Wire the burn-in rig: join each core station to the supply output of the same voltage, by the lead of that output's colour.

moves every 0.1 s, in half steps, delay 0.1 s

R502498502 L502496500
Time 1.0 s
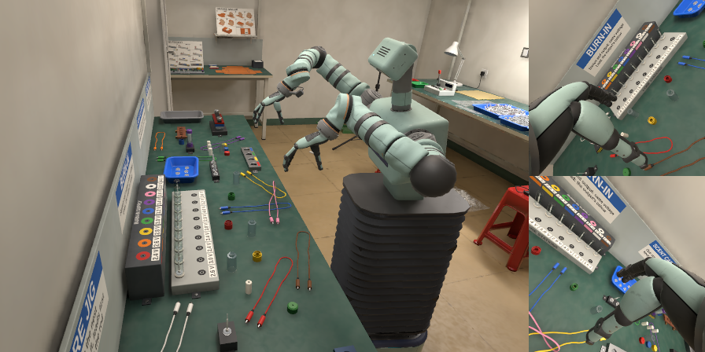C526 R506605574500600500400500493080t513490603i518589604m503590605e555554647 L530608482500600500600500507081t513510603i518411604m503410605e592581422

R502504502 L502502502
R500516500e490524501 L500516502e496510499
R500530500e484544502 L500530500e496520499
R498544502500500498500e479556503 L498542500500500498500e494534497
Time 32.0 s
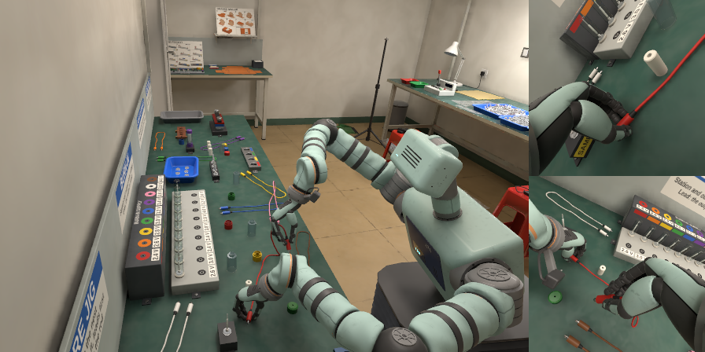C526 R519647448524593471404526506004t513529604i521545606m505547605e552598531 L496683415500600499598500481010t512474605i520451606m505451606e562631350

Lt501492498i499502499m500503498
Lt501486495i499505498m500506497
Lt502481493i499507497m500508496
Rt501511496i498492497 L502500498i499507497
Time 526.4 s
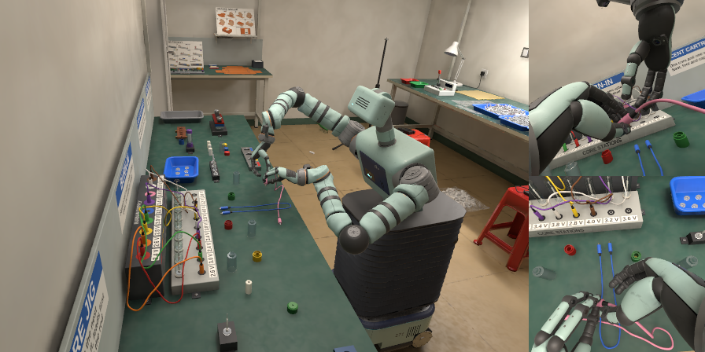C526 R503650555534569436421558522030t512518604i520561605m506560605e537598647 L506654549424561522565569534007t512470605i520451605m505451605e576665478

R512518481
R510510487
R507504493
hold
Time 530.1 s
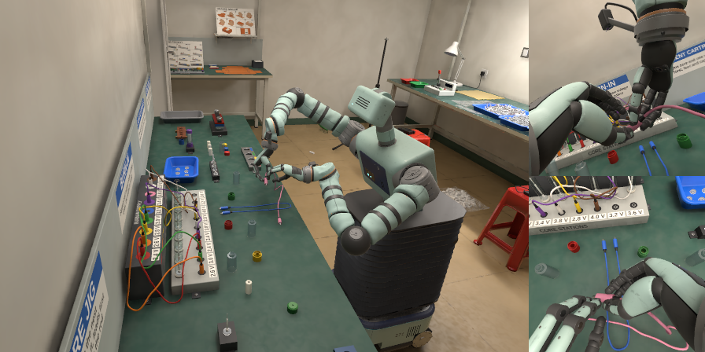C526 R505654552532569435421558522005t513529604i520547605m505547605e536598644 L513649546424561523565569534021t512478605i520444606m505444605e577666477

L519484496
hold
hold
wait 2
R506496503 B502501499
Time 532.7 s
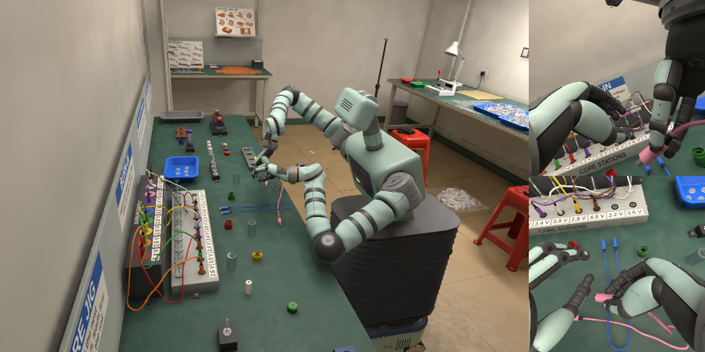C526 R505653552532569435421558522005t513529604i520547605m505547605e531596646 L497648541426561529567569528021t512478605i520444606m505444605e554666467

hold
hold
hold
R502498500
hold
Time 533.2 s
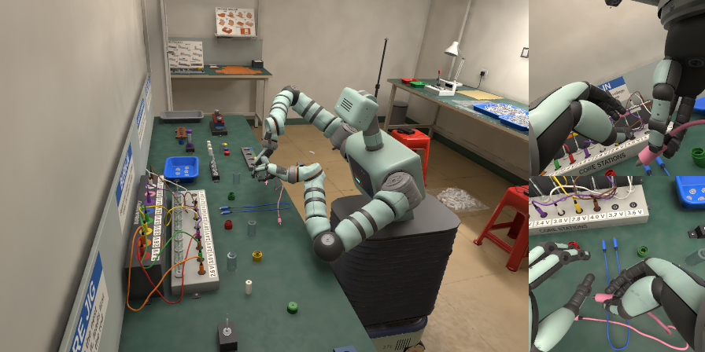C526 R505654552532569435421558522005t513529604i520547605m505547605e531596646 L497648542426561529567569528021t512478605i520444606m505444605e554666467

hold
R500496502 L496500498496506498500
R497496506 L488502496491516495500
R495494509 L478508495481528492500
R494494513 L469512494473536487500
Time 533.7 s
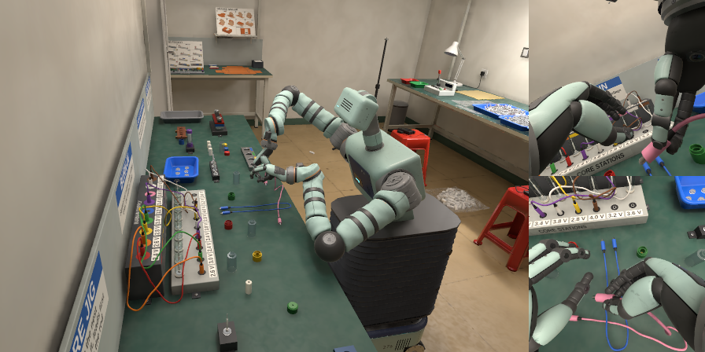C526 R504653553532569435421558522005t513529604i520547605m505547605e531597647 L495649541430564531571568519021t512478605i520444606m505444605e555659461

R492492515 L465512491472542484500
R490492517 L463514491470546484500e514416457
R490492517 L461514491470548484500
R490494517 L461514493470546482500
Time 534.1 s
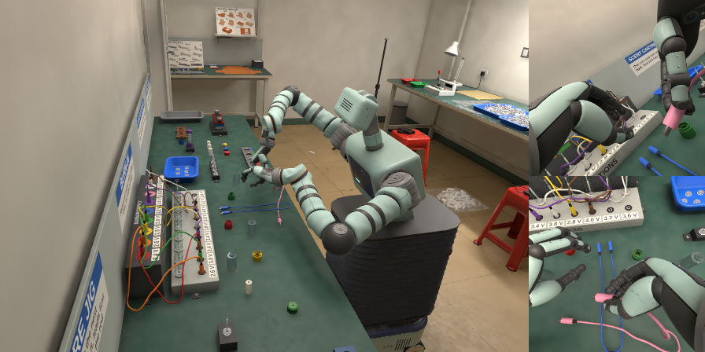C526 R502652556532568435421558522005t513529604i520547605m505547605e532598650 L487654540449579534578559480021t512478605i520444606m505444605e558642452

R490494517 L461514493470546482500
R490492517500500498500 L461514493470546482500
R490492517 L459512493470546484500
R492494517 L459510493470544486500
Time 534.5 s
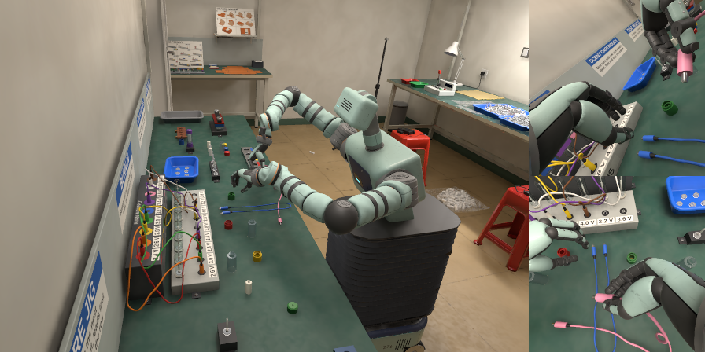C526 R499651560533568435422559522005t513529604i520547605m505547605e533599652 L479658538472592528571539442021t512478605i520444606m505444605e554625457

R492494517 L460512497470546484500
R490492517 L464516499470548484500
R490492515500498500500 L466516500472546484500
R492492513 L470514498473540487500
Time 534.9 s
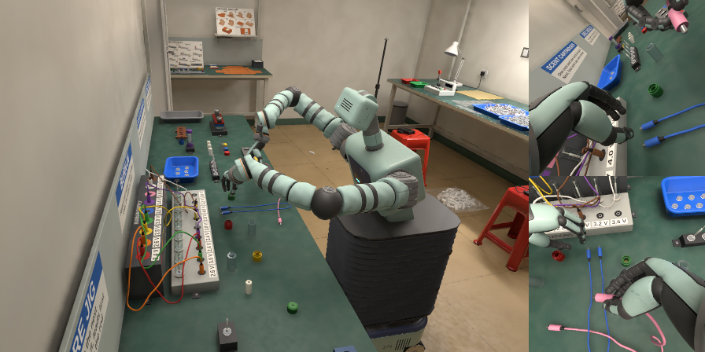C526 R496651564533568435422559522005t513529604i520547605m505547605e534600655 L470663537491599512549515414021t512478605i520444606m505444605e544628474

R495494511t500510497i499496499m500494497 L478510499479530489500
R499494506 L488506498487518494500
R502494502 L498500498492508499500
R502496498 L502498496498502500500
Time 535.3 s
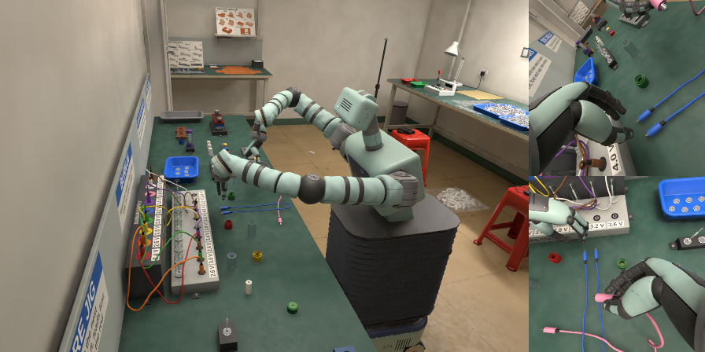C526 R495650566534568435422559521005t512529604i520547606m506547605e535600656 L465665536500600501531501405021t512478605i520444606m505444605e539628491

hold
Rt501511496i498495498
hold
hold
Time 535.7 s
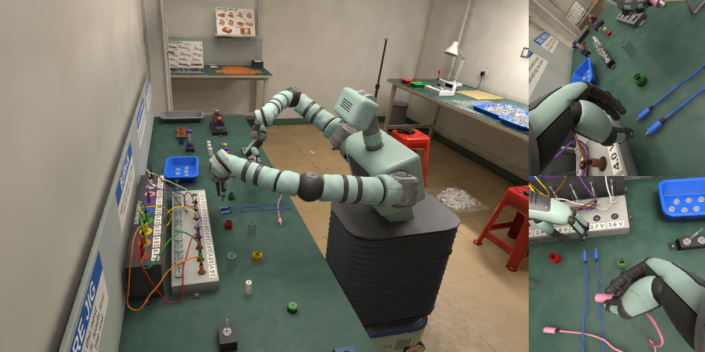C526 R495650566534568435422559521005t512529604i520547605m506547605e534600655 L465665536500600500530500405021t512478605i520444606m505444605e539628492

L508496497
hold
hold
L506496499
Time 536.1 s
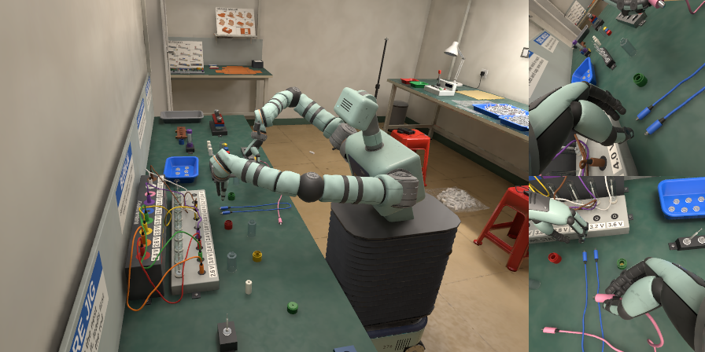C526 R495650566534568435422559521005t513529604i520547605m506547605e534600655 L465665536500600500530500405021t512478605i520444606m505444605e539628491

hold
hold
L510506499
L516518502498502502500
L520534503
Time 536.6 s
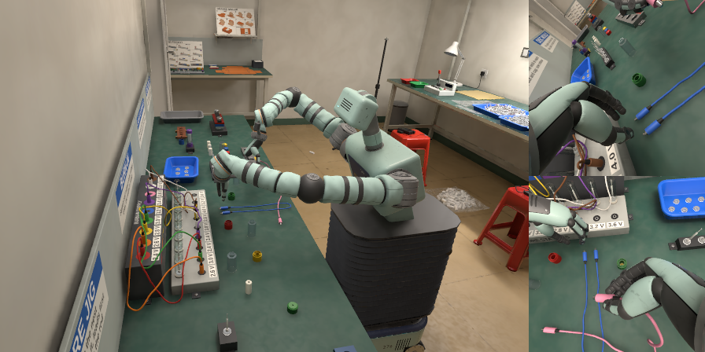C526 R495650566534568435422559521005t513529604i520547605m506547605e534600655 L467667536500600500530500405021t512478605i520444606m505444605e540629488

L522548503500502502500
L516550502
L508546499
L506538501
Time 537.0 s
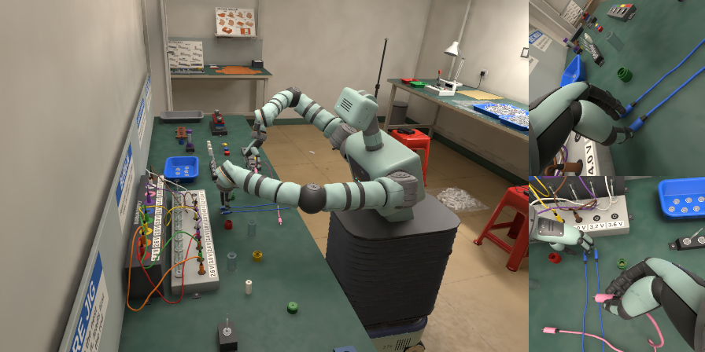C526 R495650566534568435422559521005t513529604i520547605m506547605e534600655 L469678537499600499529500404021t512478605i520444606m505444605e540635484

L506528501
L504516499
L504508499
L504502499
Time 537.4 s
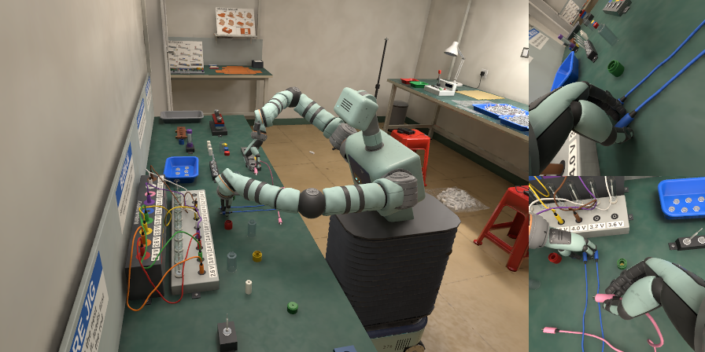C526 R495650566534568435422559521005t513529604i520547605m506547605e534600655 L469683537499600500529500404021t512478605i520444606m505444605e541638484

hold
hold
Lt500500499
L502498498t500496500i500503500m500502500
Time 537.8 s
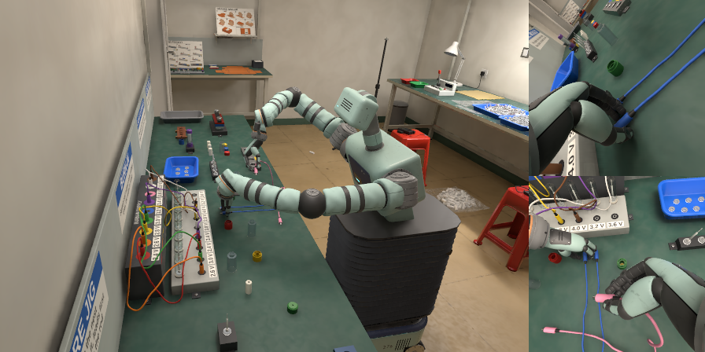C526 R495650566534568435422559521005t513529604i520547605m506547605e534600655 L469683537499600500529500404021t513477605i520444606m505444605e541638484

Lt500494500i500506500m500505500
hold
Lt500494500i500507500m500505500
Lt500494500i500506500m500505500
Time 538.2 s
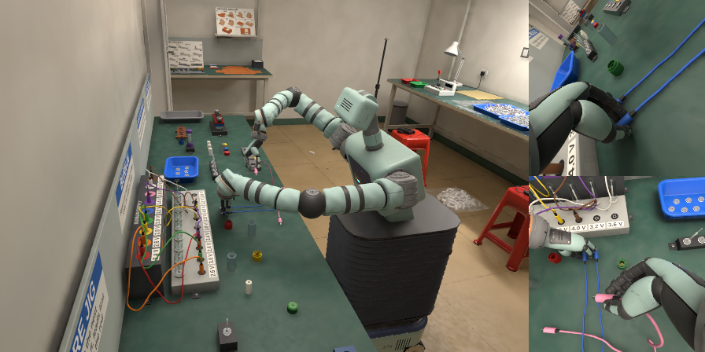C526 R495650566534568435422559521005t513529604i520547605m506547605e534600655 L469683537499600499529500404011t513473605i520450606m505449605e541638484

Lm500505500
Lt500494498i499503499m500502499
Lt501487495i499506497m500504497
Lt502481493i498508496m500506496
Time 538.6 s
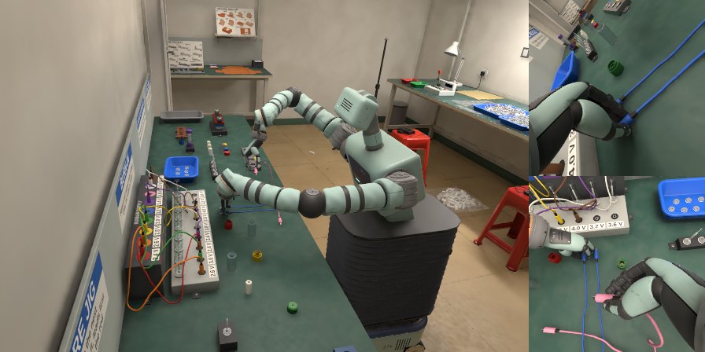C526 R495650566534568435422559521005t513529604i520547605m506547605e534600655 L469683537499600499529500404008t512472605i520452606m505451605e541638484

Lt502481493
Li498509497m499507497
hold
L504496501
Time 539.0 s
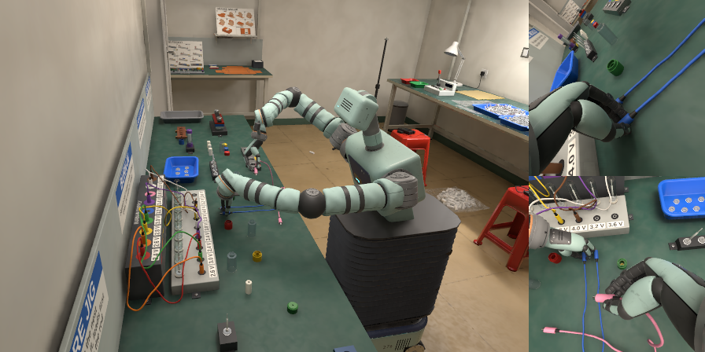C526 R495650566534568435422559521005t513529604i520547605m506547605e534600655 L469683537499600499529500404007t512471605i520452606m505451605e541638484

L504488499
L506478499
L513460494500496502500
L522448489500492500500e508468471
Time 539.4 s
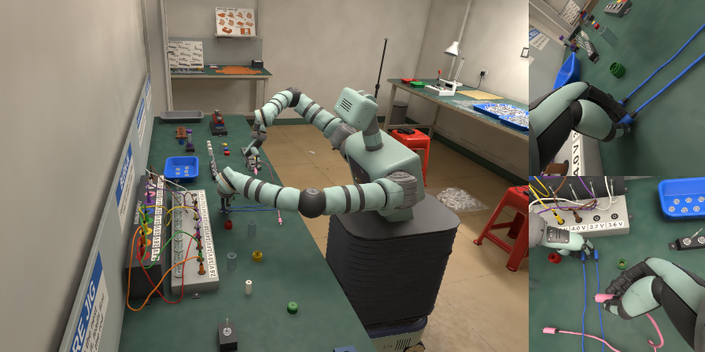C526 R495650566534568435422559521005t513529604i520547605m506547605e534600655 L470679536498600499530500405007t512471605i520452606m505451605e541636481

L531444480502490498500
L538446473500488498500
L543452467500488498500
L547462460500488498500
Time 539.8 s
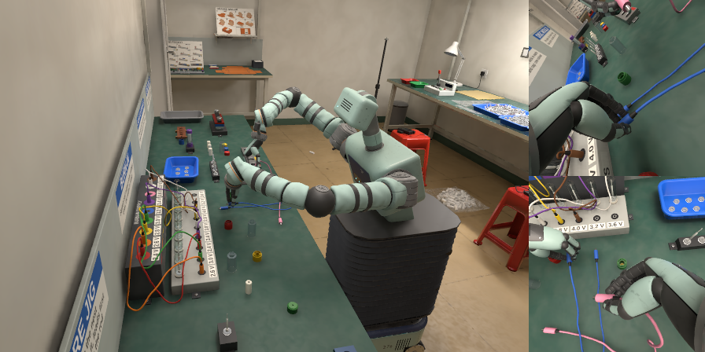C526 R495650566534568435422559521005t513529604i520547605m506547605e534600655 L477668531499600499538500408007t512471605i520452606m505451605e546628469

L550468456502488498500
L552470454500490500500
L552472454500490500500
L550472454500488498500
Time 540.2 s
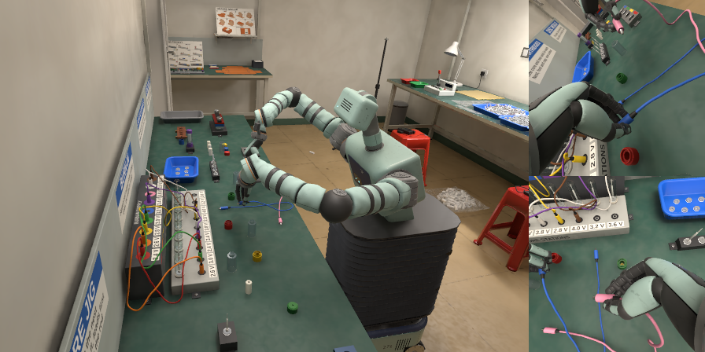C526 R495650566534568435422559521005t513529604i520547605m506547605e534600655 L488662521499600500546500411007t512471605i520452606m505451605e555623455

Rt500511497i500496499 L550476454500488498500e546478453
L552482454500488498500
L556494457500486498500
L558506459500484498500
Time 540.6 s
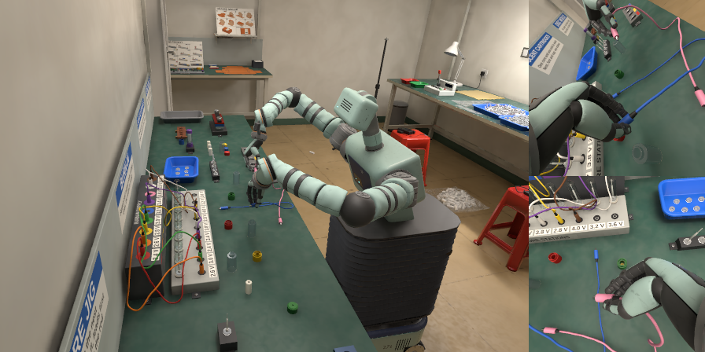C526 R495650566534568435422559521005t512529604i521547606m506547605e534600655 L500659512499600500555500417007t512471605i520452606m505451605e567619444

L558512459500484500500
L558514459500484500500
L557514461500484498500
L557514461500484498500
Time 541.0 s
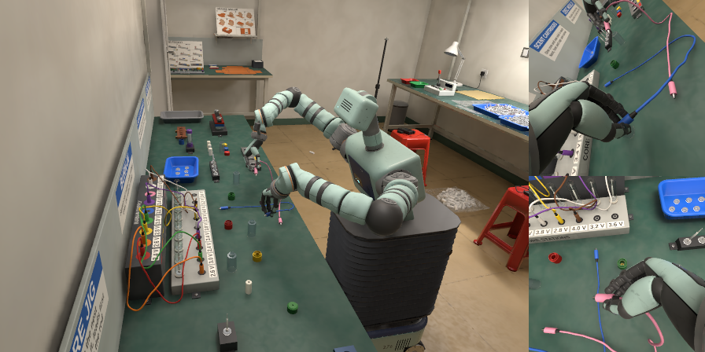C526 R495650565534568435422559521005t512529604i521547606m506547605e534600655 L512662503499600500565501424007t512471605i520452606m505451605e582618436

L557520463500484498500
L555526467500484498500
L552534472500484498500
L549540478498484500500
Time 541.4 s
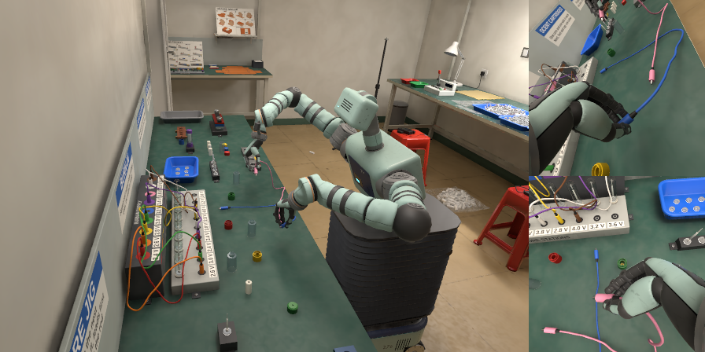C526 R495650565534568435422559521005t512529604i521547606m506547605e534600655 L524669495499600500574501433007t512471605i520452606m505451605e596617431

L545544480498484500500
L541546481500484498500
L530544484500488500500
L518536488500492500500
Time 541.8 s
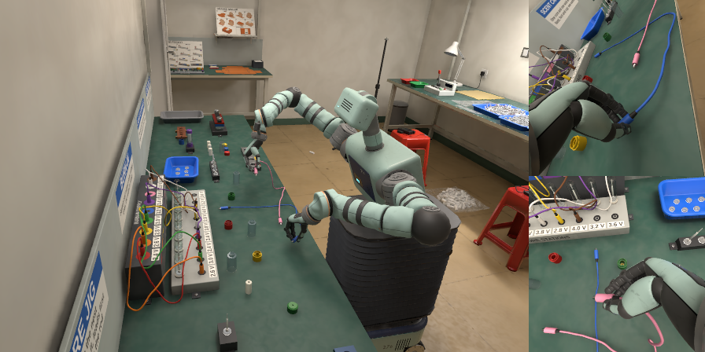C526 R495650565534568435422559521005t512529604i521547606m506547605e534600655 L532679491499600500581501442007t512471605i520452606m505451605e605618429

L509524495
L504514499t502486496i499507498m500505498
L502504500t501495499i500503499m500502499
Lt500501500i500499500m500499500
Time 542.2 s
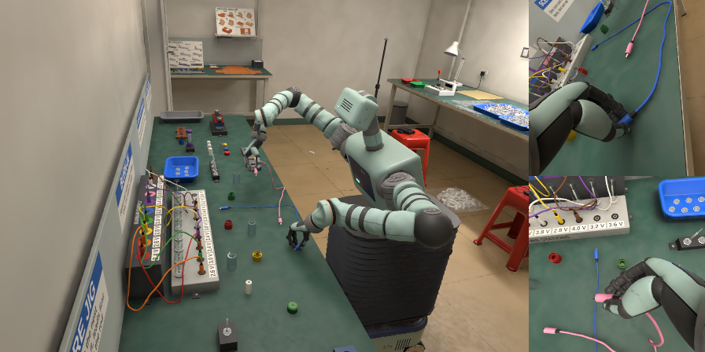C526 R495650565534568435422559521005t512529604i521547606m506547605e534600655 L533683490500600500582500443008t512471605i520451606m505451605e605619428

Lt500501500m500499500
Lt500502500i499498500m500498500
Lt500503500i500498500m500498500
Lt500506500i500493500m500495500
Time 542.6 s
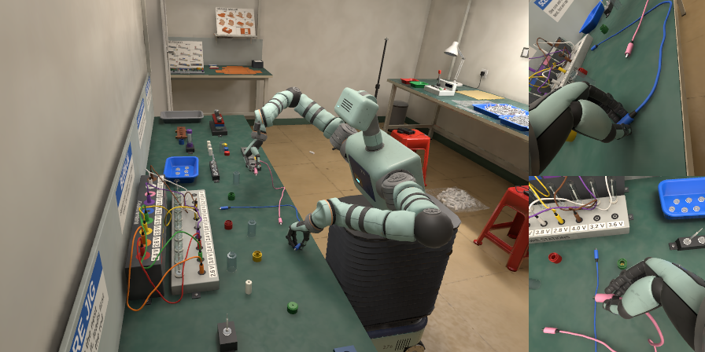C526 R495650565534568435422559521005t512529604i521547606m506547605e534600655 L533683490500600500582500443011t512473605i520449606m505448605e605619428

Lt500507499i500492499m500495500
Lt501507499i500493499m500497500
Li500495499
L502496502i501500500
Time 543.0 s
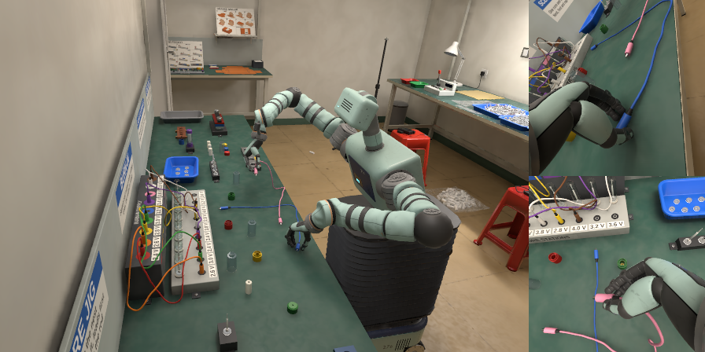C526 R495650565534568435422559521005t512529604i521547606m506547605e534600655 L533683490500600500582500443024t513480604i520442605m505444605e605619428

Rt501510496i499495498m499493497 L502488502t500495499i500501500m500502499
L502478500t501487498i499505499m500505498
L502460500t501482496i499507498m500507497
L502444502t500504501i500498501m501498501
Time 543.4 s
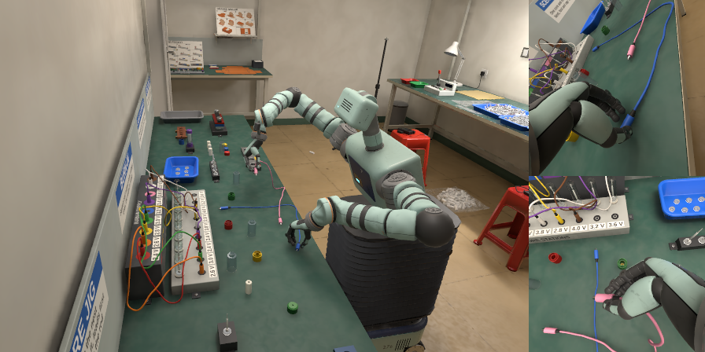C526 R495650565534568435422559521005t513529604i521547605m505547605e534600655 L533679490500600500582500443009t514469602i519446604m505449603e606617429

L502428502t499508502i501498501m501495502
L502416500i501498501
L502408502
L502410502
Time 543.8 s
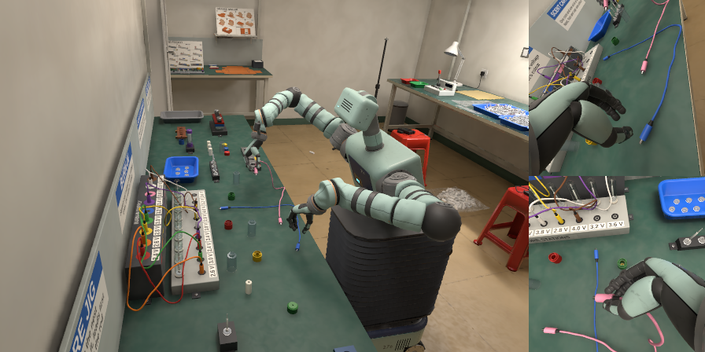C526 R495650565534568435422559521005t513529604i521547605m505547605e534600655 L533662490500600500582500443020t513477604i520444605m506444605e609613429

L502430502
L502454500
L502476500
hold
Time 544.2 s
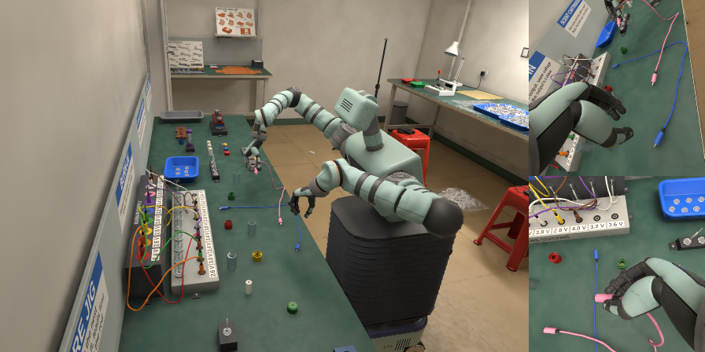C526 R495650565534568435422559521005t513529604i521547605m505547605e534600655 L534651490500600500582500443020t513477604i520444605m506444605e610612430

hold
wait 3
L499498504
L498498504
hold
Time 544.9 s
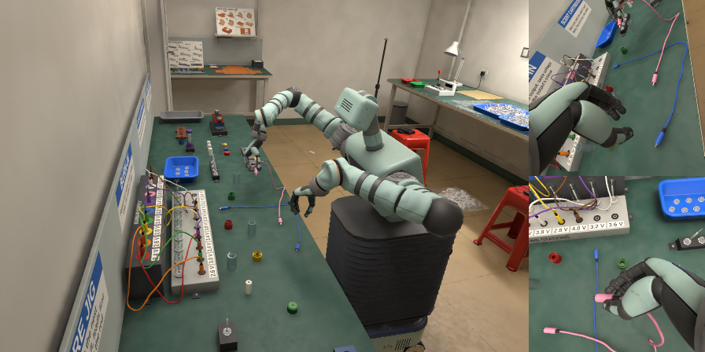C526 R495650565534568435422559521005t513529604i521547605m505547605e534600655 L533651490500600500582500443020t513477604i520444605m506444605e609612430

hold
hold
R502496502502500500500 L498502514500494500500
R500496502502498502500 L492510529500484500500e467494504
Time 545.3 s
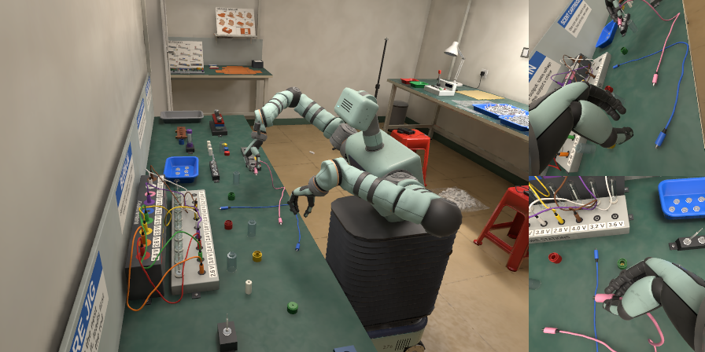C526 R495650566534569436422558522005t513529604i521547605m505547605e534600655 L533652491500600500584500445020t513477604i520444605m506444605e608612430

R498496502503494504500 L482518550502472500500e438496510
R498496502505492505500 L475526569502462500500
R498496502505492505500 L472532581502456500500
R498496502505492505500 L471532585504452501500
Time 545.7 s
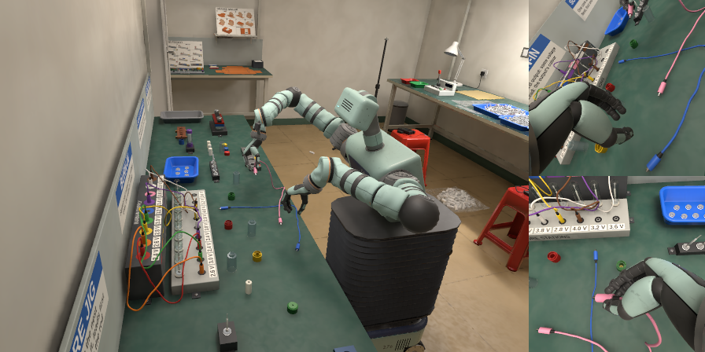C526 R494650566535572440419555519005t513529604i521547605m505547605e534600654 L527658505501600501595500469020t513477604i520444605m506444605e589611434

R498496502505492507500 L473530583504454501500
R500494500505492507500 L474528577502458500500
R500494500 L481520558502468502500
R500496502502498502500 L489512537502478502500
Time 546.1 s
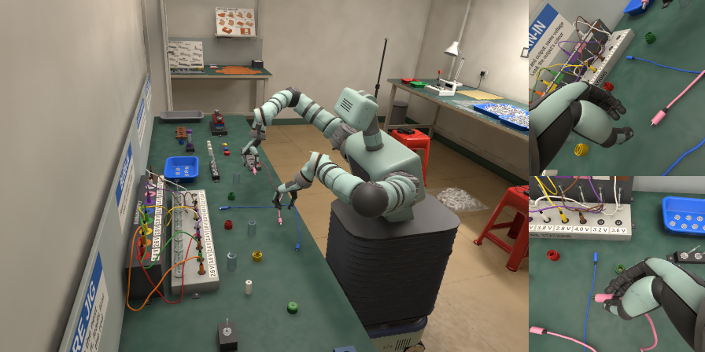C526 R493650566535575444416551517005t513529604i521547605m505547605e533599653 L521664521500600503600500499020t513477604i520444605m506444605e567610448

L498504518
hold
hold
L502498498500500500500
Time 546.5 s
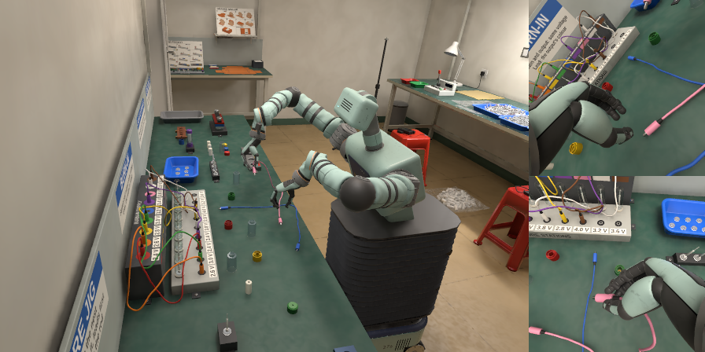C526 R493650566535576445416551517005t513529604i521547605m505547605e533599653 L521665523499600503600500504020t513477604i520444605m506444605e564610451

hold
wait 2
L502498498
hold
hold
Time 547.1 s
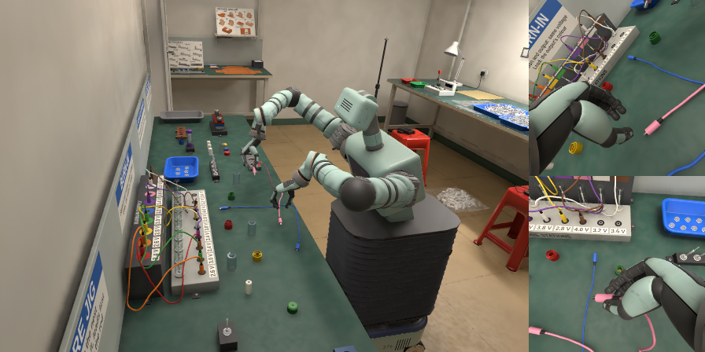C526 R493650566535576444416551517005t513529604i521547605m505547605e533600653 L520665523500600503600500504020t513477604i520444605m506444605e564610450

L502496500
L501500504500498500500
L503508508498498500500
L504524515496498499500
L504540519494496499500
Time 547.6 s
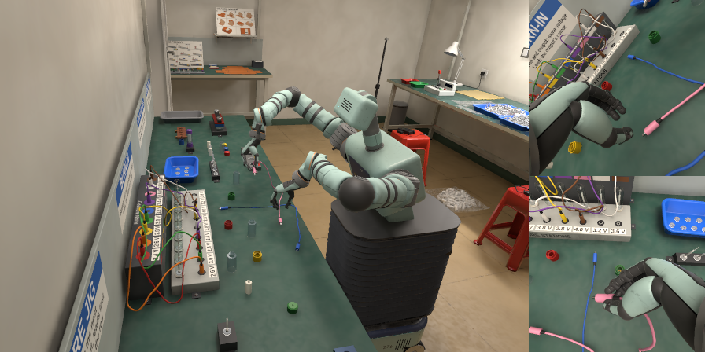C526 R493650566535576445416551517005t513529604i521547605m505547605e533599653 L521667524500600502600500505020t513477604i520444605m506444605e561611453

L502550514494496499500
L501550508
L504542502
L504530501
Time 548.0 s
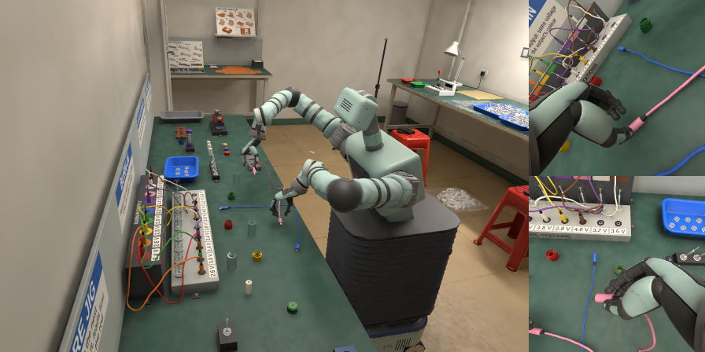C526 R493650566535576444416551517005t513529604i521547605m505547605e533600653 L520678527500600499600500507020t513477604i520444605m506444605e556617457

L502520500
L502512500
L502504500
L502500500
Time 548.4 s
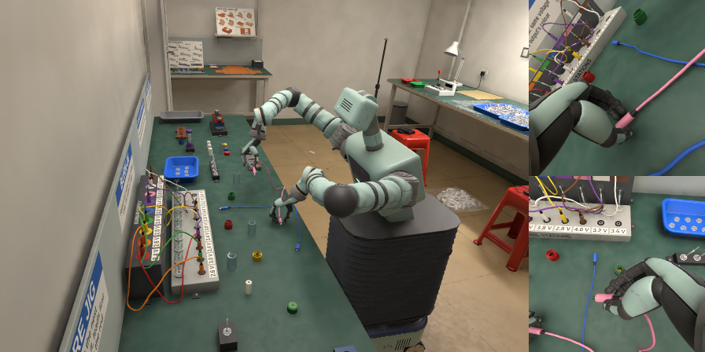C526 R493650566535576444416551517005t513529604i521547605m505547605e533599653 L521683527500600499600500507020t513477604i520444605m506444605e555619457

hold
hold
Rt502511497i498495498m499494497
Lt500498500i500502500m500503500
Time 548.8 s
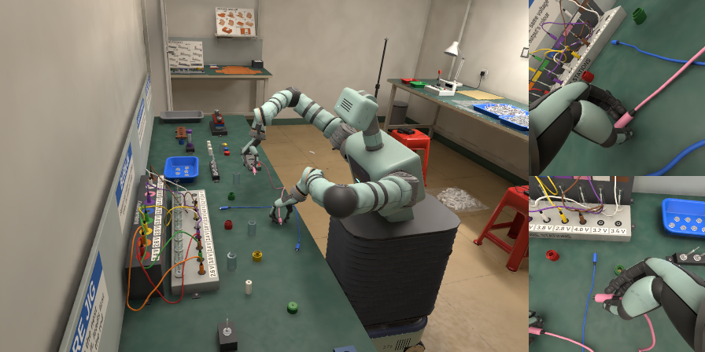C526 R493650566535576444416551517005t513529604i521547605m505547605e533600653 L521683527500600499600500507020t513477604i520444605m506444605e555619457

Lt500496500i500504500m500505500
Lm500505500
Lt500497500i500504500m500505500
Lt500497500i500504500m500505500
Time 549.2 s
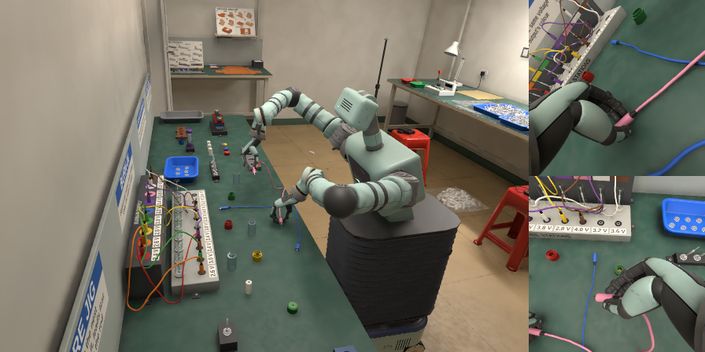C526 R493650566535576444416551517005t513529604i520547605m505547605e533600653 L521683527500600499600500507012t513473604i520448605m506449605e555619457

Li500504500m500505500
Lt500502500i500504500m500500499
Li500505500
Lt500495499i499501500m499504499
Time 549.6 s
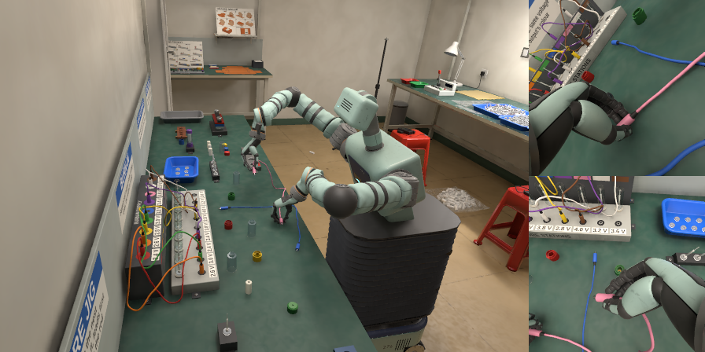C526 R493650566535576444416551517005t513529604i520547605m505547605e533600653 L521683527500600499600500507011t513475604i521452605m506451605e555619457

Lt501487497i499502499m499507498
Lt502482495i498504498m499509497
Rt500510497i499494498m500495498 Li498506497
Li499508497m499510496
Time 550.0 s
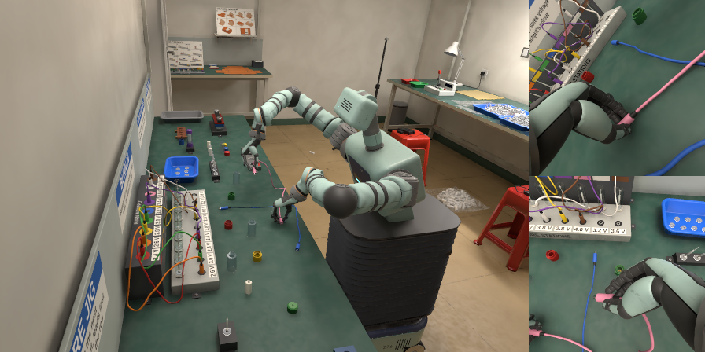C526 R493650566535576444416551517005t513529604i520547605m505547605e533600653 L521683527500600499600500507007t513471604i519452605m505452606e555619457

Li499508497
R502496498500498500500
R502490498502496502500 L502492498t501484494
R502484498505494505500 L502484498
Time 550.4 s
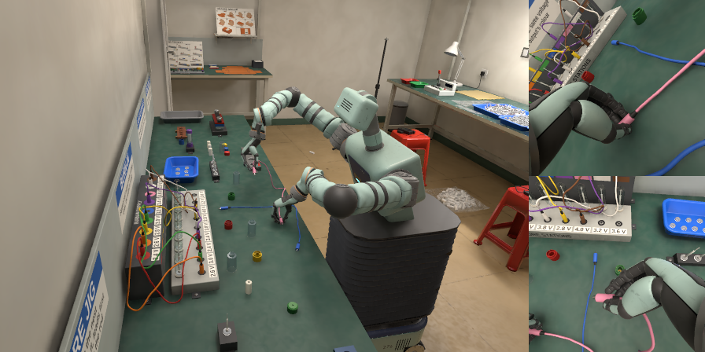C526 R493649566535576445415550516005t513529604i520547605m505547605e533599653 L521683527500600499600500507007t513472604i520452605m505453606e555619457

R502474498509488509500 L502470500
R502464498513484512500 L502454500500500502500
R502452496514478516500 L504436501
R501444496518474518500 L502418500
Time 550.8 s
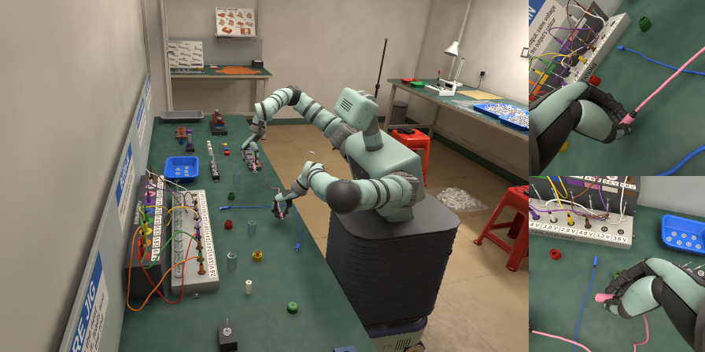C526 R493642566534583456409541509005t512529604i520547605m505547605e534596651 L521674527500600499600500507007t513472604i520452605m505453606e557613456

R501442496520472521500 L500404500502502502500
R501440494522470521500 L500394502
R503438494522470521500e504472472 L498388502
R502438496522470521500 L498384500502500502500t500485494i499507497m500509495
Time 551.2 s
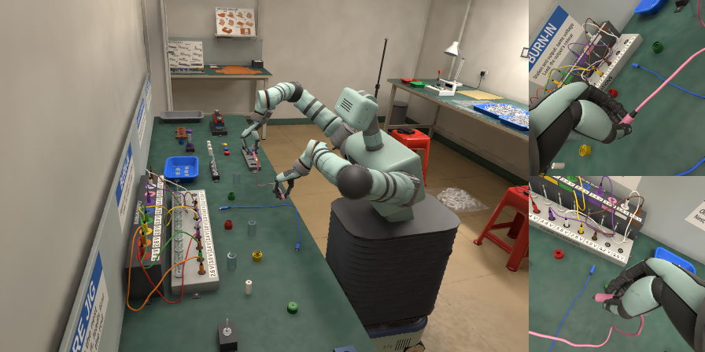C526 R492630566527593477404527493005t512529604i520547605m505547605e535590646 L520651527499600500600501506007t513472604i520452605m505453606e564601456

R502438496522470521500 L500382500501502504500
R502440496520470521500 L500384502
R502442496520468521500 L498386500502502502500
R502444500521468523500 L499392496
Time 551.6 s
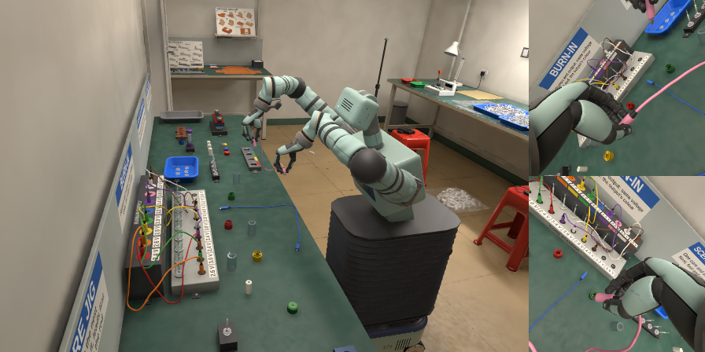C526 R492617566515599498405514473005t512529604i520547605m505547605e536586641 L519626527497600501600503505007t513472604i520453605m505453605e570590457

R501448504523468523500 L499404490502500502500
R501454508523468523500 L500418484
R500460514523466525500 L499436474500500502500
R500466518525464525500 L498450466
